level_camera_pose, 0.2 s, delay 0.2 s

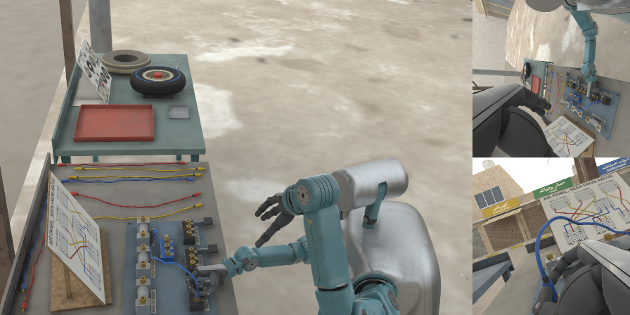R -46 1254 1312, -33 40 -86, -94 -21 27, 1, tips 23 36 106, 20 59 108, 6 45 63. L 108 761 1025, -59 81 1, -11 -6 -99, 96, tips 15 12 123, 21 -106 124, 4 -106 125. Base. Camera 2153, 3 49 87, 100 -7 0
R488813578467540414406479527001t500500500i500500500m500500500 L527690506441581501489494401096t500500500i500500500m500500500 B500500500

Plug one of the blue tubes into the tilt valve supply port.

R491809585471545416405480522008t499495500i497505500m500499501
